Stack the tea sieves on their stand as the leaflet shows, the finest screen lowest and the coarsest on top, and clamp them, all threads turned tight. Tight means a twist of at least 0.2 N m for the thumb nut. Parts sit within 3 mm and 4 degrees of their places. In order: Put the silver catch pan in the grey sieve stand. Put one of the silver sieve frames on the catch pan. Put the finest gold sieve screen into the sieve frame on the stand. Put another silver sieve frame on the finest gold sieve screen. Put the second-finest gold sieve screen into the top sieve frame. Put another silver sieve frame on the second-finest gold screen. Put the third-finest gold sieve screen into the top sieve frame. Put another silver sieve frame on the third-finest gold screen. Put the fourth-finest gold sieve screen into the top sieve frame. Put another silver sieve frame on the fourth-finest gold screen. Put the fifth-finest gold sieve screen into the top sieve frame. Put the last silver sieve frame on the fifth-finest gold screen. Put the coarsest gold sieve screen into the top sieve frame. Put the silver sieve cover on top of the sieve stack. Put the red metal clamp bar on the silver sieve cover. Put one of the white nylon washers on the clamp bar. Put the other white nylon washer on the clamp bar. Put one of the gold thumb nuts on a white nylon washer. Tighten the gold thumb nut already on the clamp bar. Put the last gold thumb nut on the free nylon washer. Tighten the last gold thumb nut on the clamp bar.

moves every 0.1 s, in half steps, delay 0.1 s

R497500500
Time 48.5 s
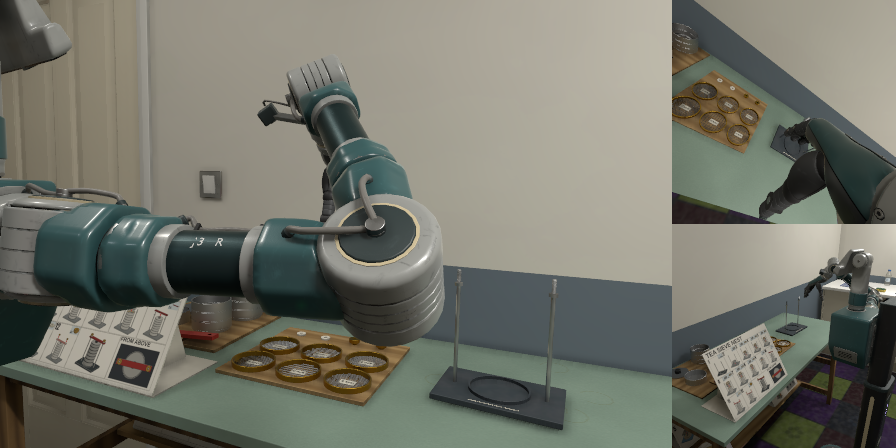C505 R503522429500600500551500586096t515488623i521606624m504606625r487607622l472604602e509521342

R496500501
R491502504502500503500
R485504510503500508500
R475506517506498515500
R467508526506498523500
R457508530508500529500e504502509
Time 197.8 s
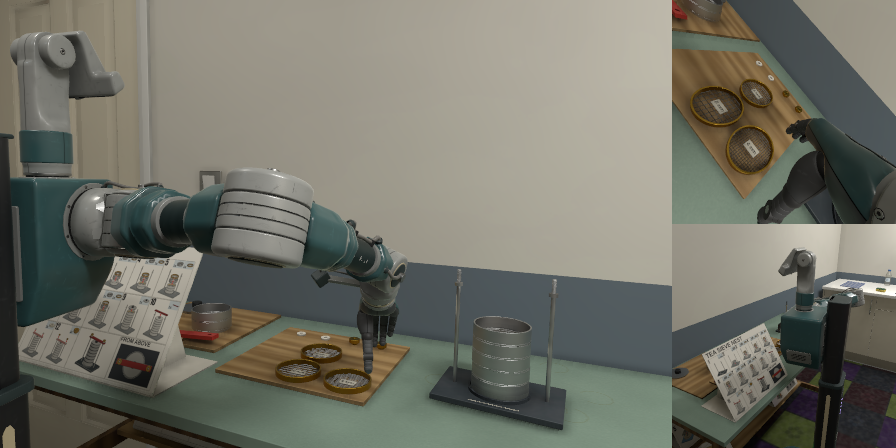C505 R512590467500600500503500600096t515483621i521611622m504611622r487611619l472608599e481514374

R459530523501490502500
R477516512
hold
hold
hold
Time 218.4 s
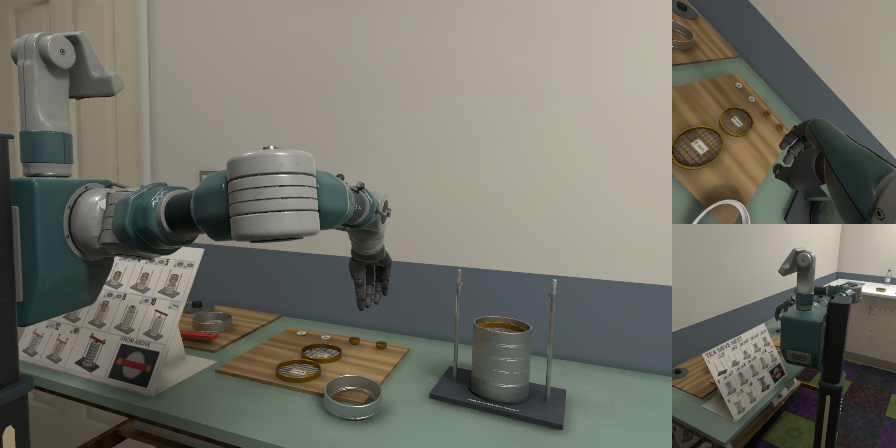C505 R513565476500600500519500598014t515538624i521576625m504557626r488570622l472590609e481508375

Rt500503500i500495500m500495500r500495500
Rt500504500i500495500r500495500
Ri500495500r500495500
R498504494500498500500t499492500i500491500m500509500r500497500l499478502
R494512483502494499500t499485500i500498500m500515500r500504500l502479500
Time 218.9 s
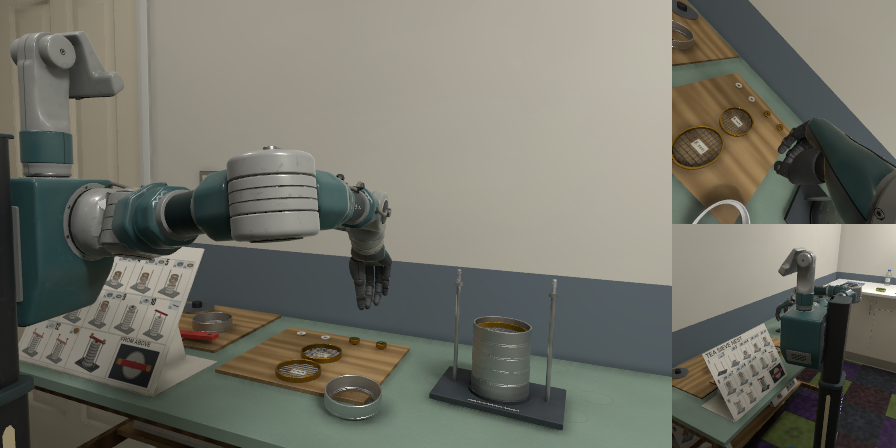C505 R513565476500600500518500598002t516543625i521567626m504552626r488562622l472589609e481508375

R490524465504488499500t500481500i500506500m500519500r500510500l500492499
R486538446508480497500t500481500i500514500m500514500r500510500l500507499
R482548430508474497500t500482500i500517500m500516500r500512500l500514499
R480554418508472497500t500482500i500517500m500518500r500514501l501513500
R480560418508472499500t500482500i500517500m500519500r500517501l500516497
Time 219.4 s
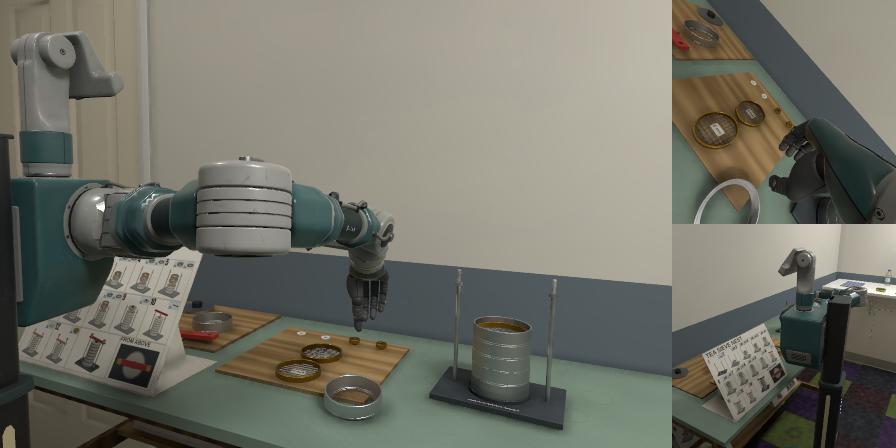C505 R510572465501600504505495600044t515517625i521577626m504575626r488573622l472579610e474512367

R482566428508474499500t500482500i500516500m500518500r500518500l499515495
R486568448506478500500t500483498i500516498m500517499r500520499l500512495
R492558471504488499500t500484495i500516496m500517497r500518497l499515492
R496542489t500485493i500515493m500516494r500518494l501510494
R497522499500498500500i500510495r500512495
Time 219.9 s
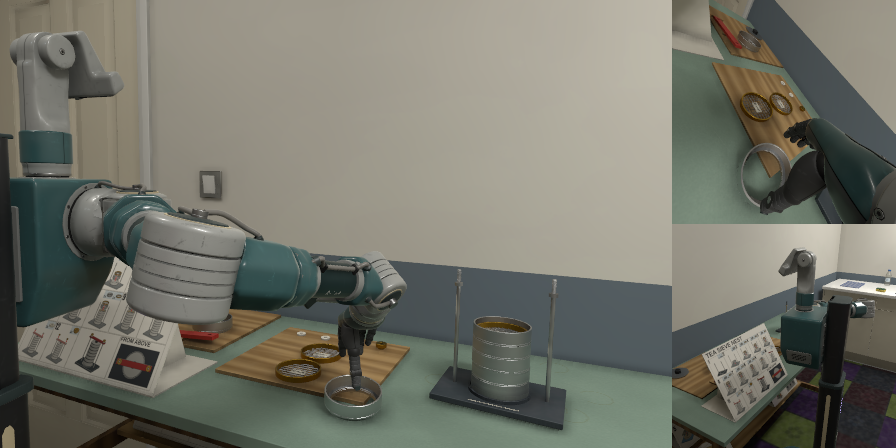C505 R506589449500599512484488598096t515487622i521608623m504608624r487606621l472606601e463525359

R498508501l500505496
hold
hold
Rl499503497
hold
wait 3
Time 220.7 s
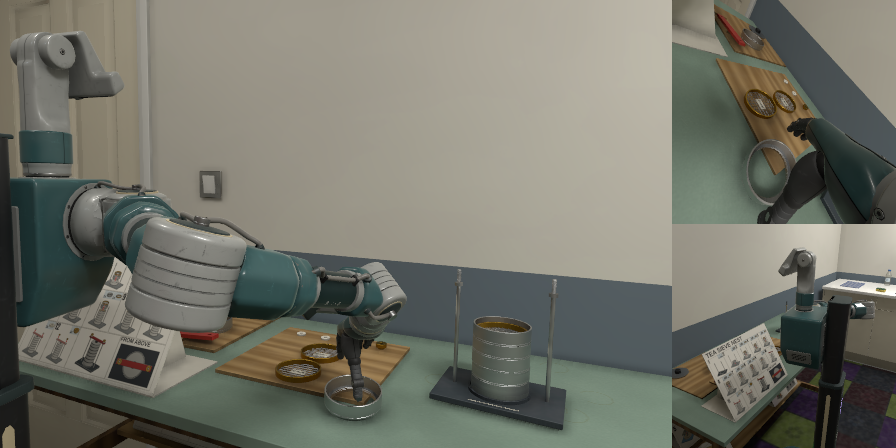C505 R506590449499599512484488598096t515479618i521615619m504616620r487615617l473610598e463526359

hold
R499502503
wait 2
R498512505498500501500
R496524508
R496532508498500501500
R498532505
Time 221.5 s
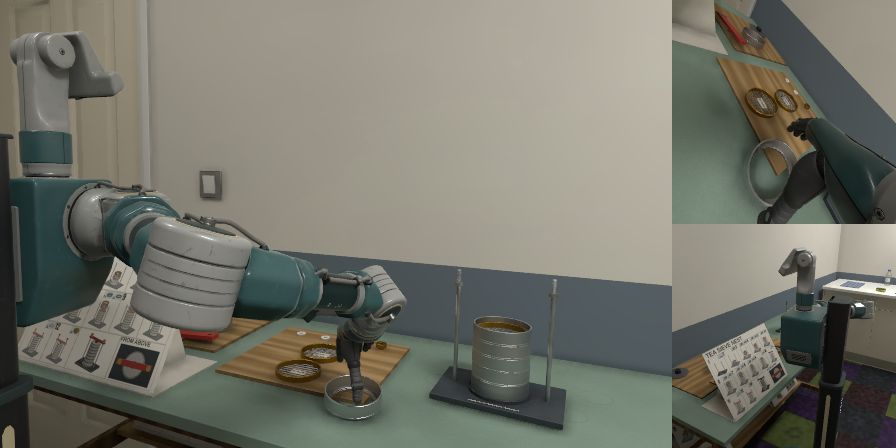C505 R506594450499599511484489598096t515479618i521615619m504616620r487615617l473610598e465526360

R498532505
R498528505
R499518503
hold
R498502501
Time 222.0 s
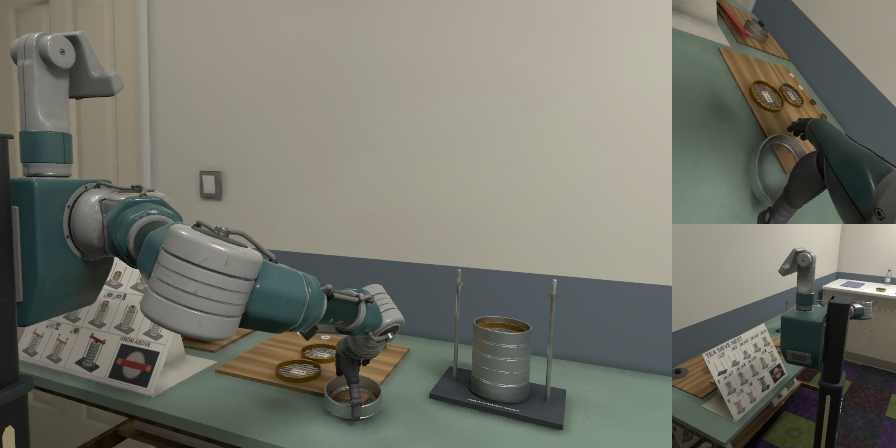C505 R506600450499599511483489598096t515479618i521615619m504616620r487615617l473610598e466528361

Rt500502502i500497502m500498502r500497502l499493505
Rt500504503i500495503m500495503r500495503l500491506
Ri500494503m500495503r500495503
Rt500506503i500494503m500495503r500495503l500496502
Rt500505503i500495503m500495503r500495502l500496502
